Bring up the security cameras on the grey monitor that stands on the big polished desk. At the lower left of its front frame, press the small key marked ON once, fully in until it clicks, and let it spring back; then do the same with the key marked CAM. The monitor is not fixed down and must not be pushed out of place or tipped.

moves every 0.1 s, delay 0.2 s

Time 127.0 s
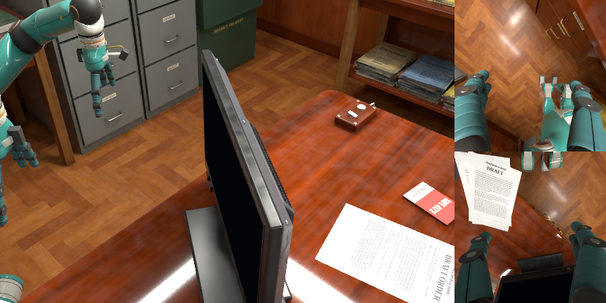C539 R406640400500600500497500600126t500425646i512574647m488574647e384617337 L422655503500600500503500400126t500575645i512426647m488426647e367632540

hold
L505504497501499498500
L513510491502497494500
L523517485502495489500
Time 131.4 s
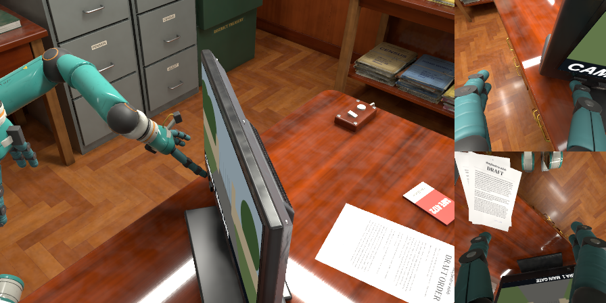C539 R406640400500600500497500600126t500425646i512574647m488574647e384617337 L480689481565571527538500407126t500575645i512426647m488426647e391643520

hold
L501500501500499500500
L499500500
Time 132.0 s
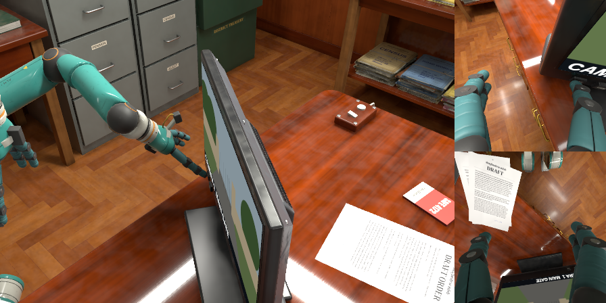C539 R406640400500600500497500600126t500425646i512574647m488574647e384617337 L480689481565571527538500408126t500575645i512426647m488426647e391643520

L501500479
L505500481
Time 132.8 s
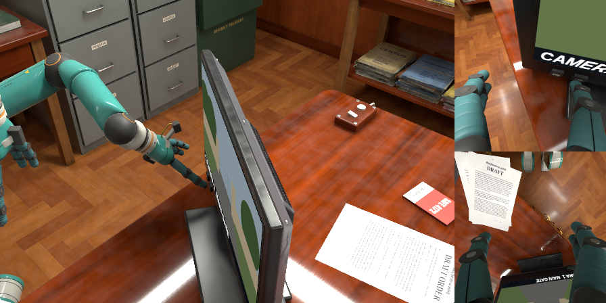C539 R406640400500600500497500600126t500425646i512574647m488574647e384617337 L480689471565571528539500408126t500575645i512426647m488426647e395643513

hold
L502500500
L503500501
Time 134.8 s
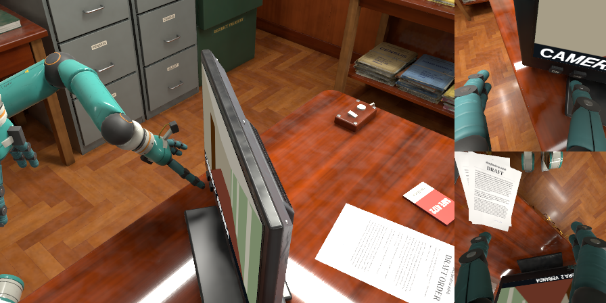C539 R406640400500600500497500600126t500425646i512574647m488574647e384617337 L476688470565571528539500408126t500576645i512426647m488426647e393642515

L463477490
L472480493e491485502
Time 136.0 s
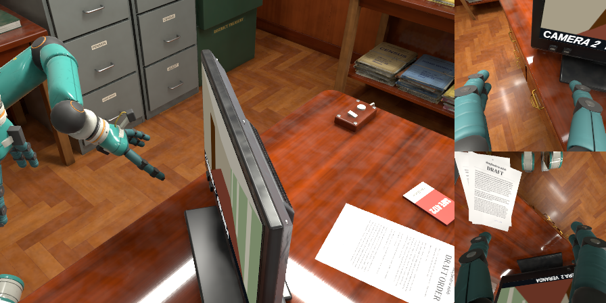C539 R406640400500600500497500600126t500425646i512574647m488574647e384617337 L455677465565571528539500408126t500575645i512426647m488426647e388634518

hold
hold
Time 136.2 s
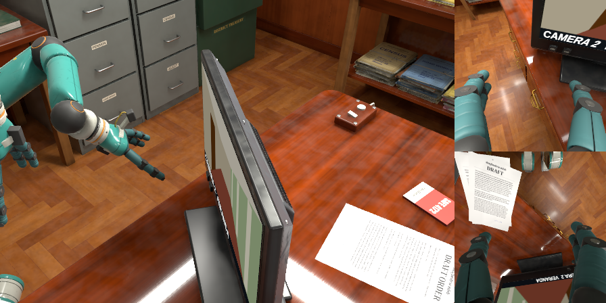C539 R406640400500600500497500600126t500425646i512574647m488574647e384617337 L455677465565571528539500408126t500575645i512426647m488426647e388634518

hold
hold
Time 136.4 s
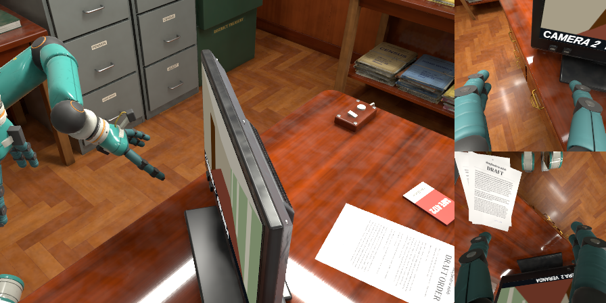C539 R406640400500600500497500600126t500425646i512574647m488574647e384617337 L455677465565571528539500408126t500575645i512426647m488426647e388634518

done
